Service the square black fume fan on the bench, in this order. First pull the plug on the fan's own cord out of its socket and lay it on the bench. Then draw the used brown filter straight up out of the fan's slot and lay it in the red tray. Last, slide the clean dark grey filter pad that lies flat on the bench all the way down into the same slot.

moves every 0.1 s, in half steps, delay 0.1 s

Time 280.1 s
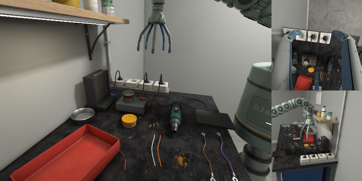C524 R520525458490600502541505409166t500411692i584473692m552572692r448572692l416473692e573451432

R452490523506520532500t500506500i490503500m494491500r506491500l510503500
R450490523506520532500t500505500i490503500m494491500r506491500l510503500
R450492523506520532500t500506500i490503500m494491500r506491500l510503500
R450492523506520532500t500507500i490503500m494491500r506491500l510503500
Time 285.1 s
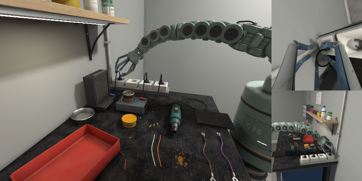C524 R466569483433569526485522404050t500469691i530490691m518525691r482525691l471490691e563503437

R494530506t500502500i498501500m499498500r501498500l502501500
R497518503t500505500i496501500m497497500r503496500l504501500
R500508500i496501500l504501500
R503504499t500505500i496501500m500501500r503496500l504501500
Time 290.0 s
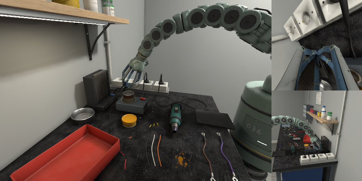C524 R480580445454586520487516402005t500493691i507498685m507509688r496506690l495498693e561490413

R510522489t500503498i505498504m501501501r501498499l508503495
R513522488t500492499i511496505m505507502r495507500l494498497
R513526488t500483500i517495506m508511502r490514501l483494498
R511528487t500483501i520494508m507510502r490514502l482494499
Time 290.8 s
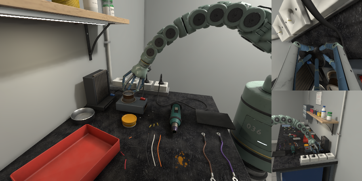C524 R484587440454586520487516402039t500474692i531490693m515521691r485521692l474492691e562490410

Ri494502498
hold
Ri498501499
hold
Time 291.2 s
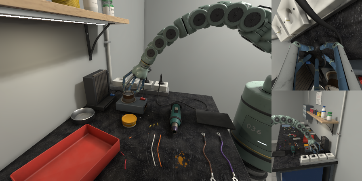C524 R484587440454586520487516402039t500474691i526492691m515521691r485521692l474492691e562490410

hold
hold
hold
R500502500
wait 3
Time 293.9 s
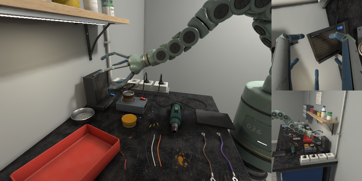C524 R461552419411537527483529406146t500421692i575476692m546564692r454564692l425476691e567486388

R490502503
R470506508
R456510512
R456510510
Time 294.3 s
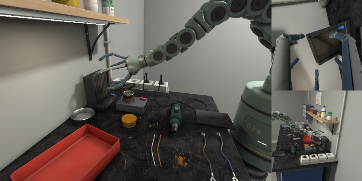C524 R456553421411537527483529406146t500421692i575476692m546564692r454564692l425476691e564489389

R468514508
R478518507
R488514504
hold
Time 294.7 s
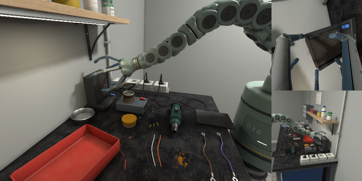C524 R451556422411537527483529406146t500421692i575476692m546564692r454564692l425476691e560494392

hold
hold
Rt500508500i495502500m497496500r503496500l505502500
Rt500513500i490503500m494491500r506491500l511503500
Ri489504500m493490500r507491500l512504500
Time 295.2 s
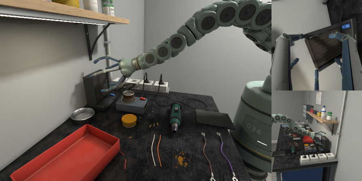C524 R451556422411537527483529406139t500425692i572476692m545562692r455562692l427476691e560494392

Rt500499500i497501500m498497500r502497500l503501500
Rt500505501i491503501m494492501r506491501l509503501
Rt500513500i482506500m489485500r512483500l518506500
Rt500516499i480507499m488483499r514481499l520507499
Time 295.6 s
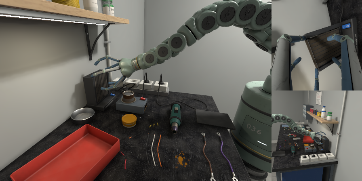C524 R451556422411537527483529406123t500430692i561480692m538552692r459556692l439480692e560494392

Rt500520498i483506498m490486498r516479498l517506498
Rt500517499i494502499m496495499r513482499l506502499
Rt500512499i503499500m502503500r510486499l497499500
Rt500508500i509497501m505507501r508489500l491497501
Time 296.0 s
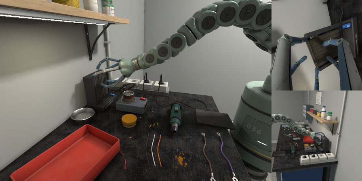C524 R450556422411537527483529406105t500435691i542486691m526536690r461554691l458486690e560494392

Rt500505500i510497501m506508501r507491500l491497501
Rt500504500i508498500m505506500r505493500l493498500
R500502500t500503500i506498500m504505500r505495500l494498500
R500496500t500502501m503504500r504495500l495498500
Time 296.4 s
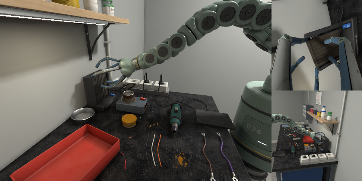C524 R450556422411537527483529406112t500436691i554483691m533545691r461553691l448483691e560494392

R500486500i503499500r504496500
R499472502t500502500i503499500m502503500r503497500l497499500
R499460502501500504500r502498500
R497444501503500510500r502498500
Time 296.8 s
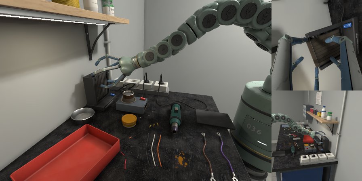C524 R450552422411537527483529406115t500435691i558481691m536549691r462553691l443481691e561491391

R498430499504500512500r502498500
R498424499504500512500
R500426500502500511500
R500428500502500511500
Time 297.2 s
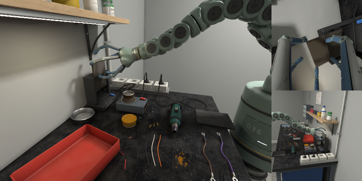C524 R450537422408529528481530406115t500436691i558481691m536550691r462553691l442481691e565484390

R500430500504500512500
R498442499503500510500
R500456500502500507500
R516474497502500505500
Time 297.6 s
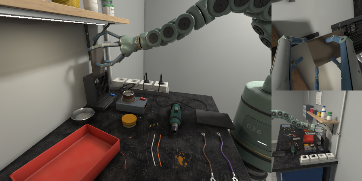C524 R450523422406521528479530407115t500436691i558481691m536550691r462552691l442481691e568479389

R530488492
R538496488
R536494489r502498500
R523502493
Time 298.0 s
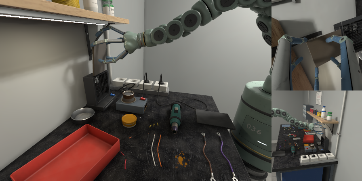C524 R456520420406519528478530407115t500436691i558481691m536550691r462552691l442481691e573475386

hold
hold
hold
hold
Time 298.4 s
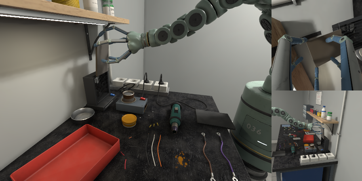C524 R458520420406519528478531407115t500436691i558481691m536550691r462552691l442481691e573475386

hold
R501498503
hold
hold
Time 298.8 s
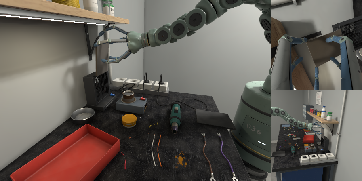C524 R458520420406519528478531407115t500436691i558481691m536550691r462552691l442481691e573474386

hold
R519508483497496490500
R539518467495490479500
R554524455493484470500
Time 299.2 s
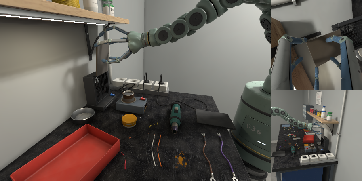C524 R461521417406524526482530406115t500436691i558481691m536550691r462552691l442481691e577471386

R556532450492482468500
R548532436494482468500
R534530421497480471500
R511532407497480478500
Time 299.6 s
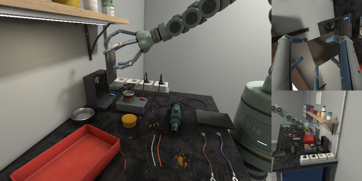C524 R472528405411544513499528404115t500436691i558481691m536550691r462552691l442481691e584463387

R499530400497482484500
R491530393498484487500
R489530392500486489500
R485528391500492494500
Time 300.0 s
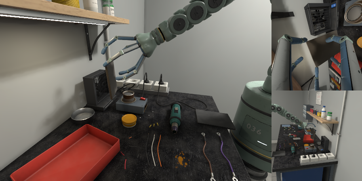C524 R471535382416554502514527405115t500436691i558481691m536550691r462552691l442481691e581464377

R484526395501500496500
R484518414500506500500
R486512438499508502500
R487512453499510504500
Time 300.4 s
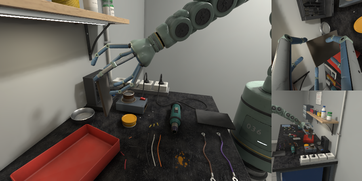C524 R468540363417556504514527405115t500436691i558481691m536550691r462552691l442481691e579472357

R485510452501510504500
R487512453501510503500
R490516456499510502500e498552489
R489516458499510504500e487540495
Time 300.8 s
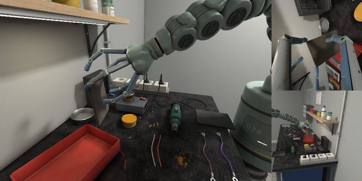C524 R466543353417554511505528404115t500436691i559481691m536550691r462552691l442481691e581485349

R487514459499512504500e478536501
R486510461500512506500e473538499
R486504461500512506500e470536496
R483504458500514506500e465540484
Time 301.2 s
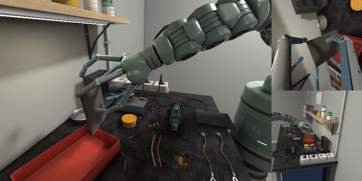C524 R463546345416551519495528404115t500436691i559481691m536550691r462552691l442481691e576492349

R482506455500516506500e459548471
R481508451502518507500e461552453
R482510454501518509500e464554441
R480520453502518507500e467560429
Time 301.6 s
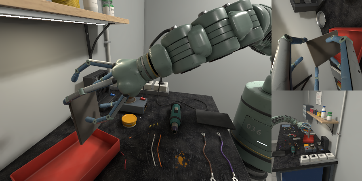C524 R460547336417548529483527405115t500436691i559481691m536550691r462552691l442481691e567503340

R480528453502518507500e471572420
R484540461504516506500
R486548478502510505500
R489554496
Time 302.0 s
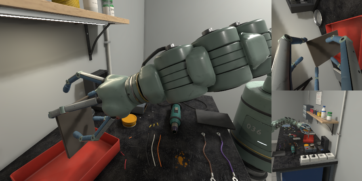C524 R456554328420545539471528408115t500436691i559481691m536550691r462552691l442481691e562518326

R489552502501500503500
R501548498500500500500
R521534488498500495500
R541522480496498488500e515494501
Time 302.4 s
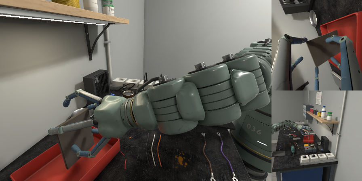C524 R456564328420545540469527409115t500436691i559481691m536550691r462552691l442481691e562525325

R551516475493500485500
R554516472491500484500
R557516471491500484500
R557526471492500480500
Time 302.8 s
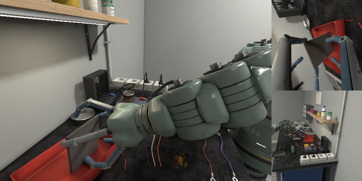C524 R467568322425554537473526407115t500436691i559481691m536550691r462552691l442481691e567522326

R554536472490500480500
R547540476490500480500
R531542485492502480500e499520497
R511538493493500483500
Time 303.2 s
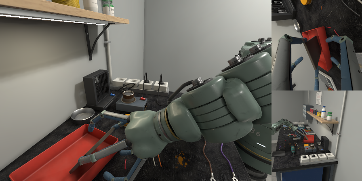C524 R478576317433566533476523406114t500436691i559481691m536550691r462552691l442481691e568523325

R488530504493500489500
R474526514494500492500e473496505
R467518516496500492500e470486502
R469516517496500492500e472498501
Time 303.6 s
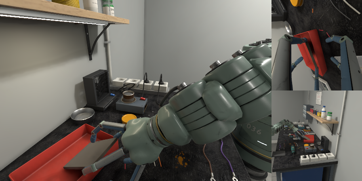C524 R475583318439573531478521405114t500436691i559481691m536550691r462552691l442481691e563523326

R471518515496500492500
R475512512498500495500t500501500r501499500
R487512506499500497500t500501500r500499500
Rt500499500i501500500r499501500l499500500
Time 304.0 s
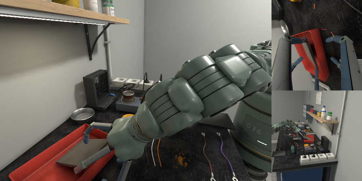C524 R470587321443577529478520405115t500436691i559481691m536550691r462552691l442481691e559525325

Rt500498500i502499500m501502500l498499500
Rt500497500i503499500m502503500r498502500l497499500
Rt500497500i503499500m502503500r498502500l497499500
Rt500493500i508498500m505506500r496506500l492497500
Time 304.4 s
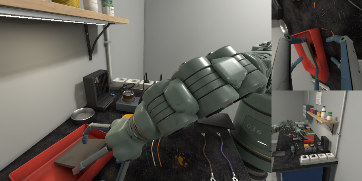C524 R470587321443577529478520404119t500434691i561480691m538552691r461554691l440480691e559525325

Rt500491500i510497500m506509500r495508500l489496500
Rr496505500
Rt500497500
hold
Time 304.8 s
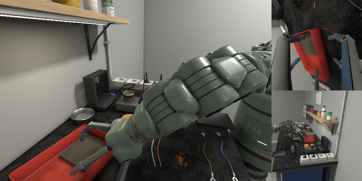C524 R470587321442576529478520404138t500424691i570477692m544560691r456561691l429477691e559525325

Ri501500500
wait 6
R501502498
Rm501501500
hold
Ri502499500
hold
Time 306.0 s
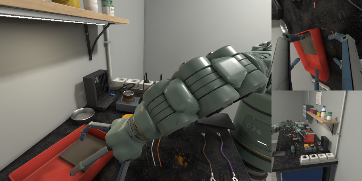C524 R470587321443577529478520404138t500424691i571477692m544560692r456561691l429477691e559525325

Rm502502500
R503494499
R508472494
R515446493500500500500
R525432496499500497500i499500500m500499500e514448507
R537436504498500493500t500496500i504499500m502503500r497504500l495499500e512448519
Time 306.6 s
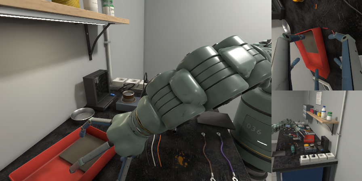C524 R472579319442577529479520404139t500424691i572476692m545562692r456561691l429477691e561518326

R553448523495500485500t500490500i509497500m505507500r494508500l490497500e512456544
R570460537491500478500t500486500i514496500m508511500r491512500l486495500e513446566
R583472552487500470500t500489501i515495500m510513500r490513500l484495500e512426587
R593474562487500466500t500491501i514495500m509512500r491512500l486495500e518412595
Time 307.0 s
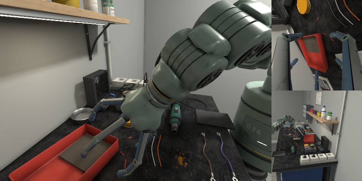C524 R485569324451584524481517403164t500412691i584473692m552571692r448571691l416473691e565505339

R596478570485500463500t500493501e522410595
R598480572483500462500t500492499e523414591
R596476572483500462500t500495499e523424584
R596476572484500461500e522436577
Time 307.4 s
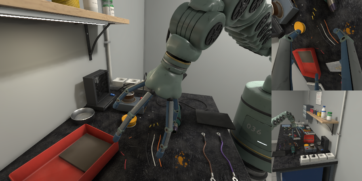C524 R507566338472595515485511402183t500401692i596469692m559581692r441581691l405469691e571488358

R593478568484500461500e525436562
R590480565485504465500e522452559
R585482561486506468500e512474568
R580490557490508469500e510484556
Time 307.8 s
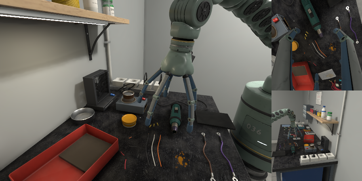C524 R527562351496600505485505401183t500400691i596469692m559581692r441581691l405469691e577479372

R576496550492510470500e515474518
R575498545493512470500e523468489
R583500552495518471500e523474476
R593506556496522469500e518486479
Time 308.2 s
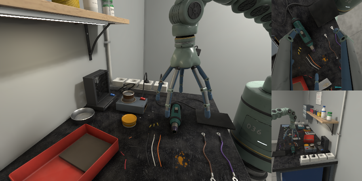C524 R545562362517599499478502402183t500400691i596469692m559581692r441581691l405469691e582474372

R595510554499524468500e508494488
R593514554499524466500e497496503
R591516555501524466500
R588518556501524466500
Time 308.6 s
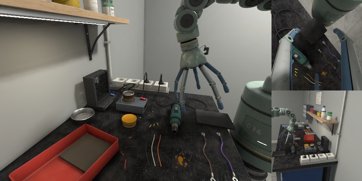C524 R566564374537592491462507408183t500400691i596469692m559581692r441581691l405469691e583473371

R583518554501524466500
R574520549500520468500
R556528532498514474500
R539538516497508478500
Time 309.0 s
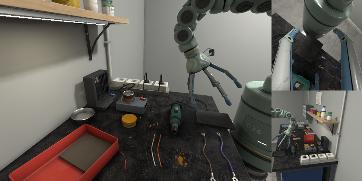C524 R583567384554582484450516415183t500400691i596469692m559581692r441581691l405469691e580478380

R524542504496502482500
R513536498496500486500
R507522498
R502508501501500498500
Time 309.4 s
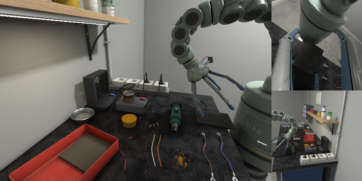C524 R588575384564574480450520416183t500400691i596469692m559581692r441581691l405469691e575485385

hold
hold
hold
Rt500498499i502499499m501502499r499502499l498499499
Rt500490495i509497495m506508495r494508495l491497495
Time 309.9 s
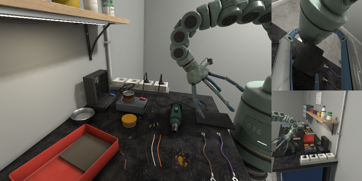C524 R589575385564574481450521416183t500399691i596469692m559581692r441581691l404469691e575485385

Rt500480488i518494489m512516489r489516489l481494489
Rt500477483i522493485m514519485r486519485l478493485
Rt500482486i518494488m511515488r489515488l483494488
Rt500492492i510497493m506508493r494508493
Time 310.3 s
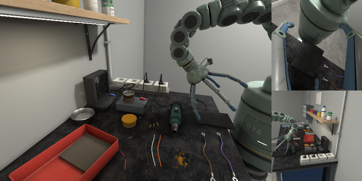C524 R589575385564574481450521416183t500374674i618462677m573601677r427601677l382462677e575485385

Rt500499497m502503497
Ri501500499
hold
R496508494
R489524488
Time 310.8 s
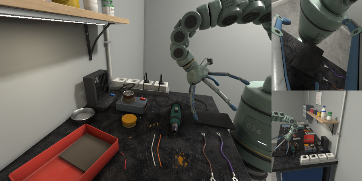C524 R588575385564574481450521416183t500373671i622460675m575604674r425604674l379461675e575486385

R488534487e478514503
R493534491e477508500
R501526496e484508499
R506516506e494502498
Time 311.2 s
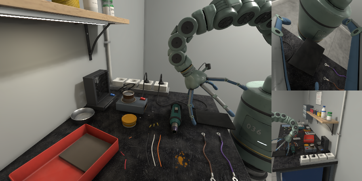C524 R587582382564574480450521416183t500373671i622460675m575604674r425604674l379461675e571489386

R514508509e498492493
R521506507e505498491
R526504505l498499499
R528504499
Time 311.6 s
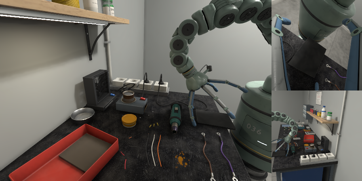C524 R589583384562576481450520416183t500373671i622460675m575604674r424605674l378460674e573486383

R520504496r501499501
R511502498
hold
Rr502498501l501500501
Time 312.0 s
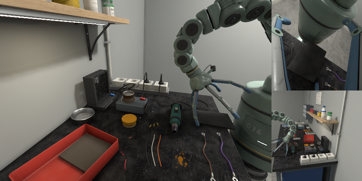C524 R592583384562576481450520416183t500373671i622460675m575604674r424605673l377460673e574486381

Rl502501501
Rt500503503i496501501m498497501r503495502l506502502
R500504500t500509509i490503505m494492505r506492505l511504506
R498502499t500511510i489504507m492490508r508490508l512504508
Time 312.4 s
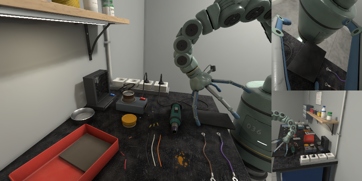C524 R592583384563576481450520416183t500377675i618462676m573600676r427600676l382462676e574486381

R496502501t500511509i489503508m493490508r507490509l512504509
R496502501t500510507i489504508m493491508r507491508l511503507
R495502502t500509507i493502505m494492507r507490508l512504508
R495504502t500507505i495502504m497496503r505494505l506502504
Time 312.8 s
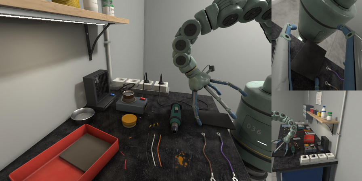C524 R590583384562576481450520416183t500391686i604466686m564588686r433592684l393465684e573486383

R495504502t500501501i496501503m498497503r501498501l499500500
R496504501t500502501r500500499
R495504502t500501499i494502502m496494502r506492504l508503503
R492504504t500507501i487504504m491488504r511485507l516505506
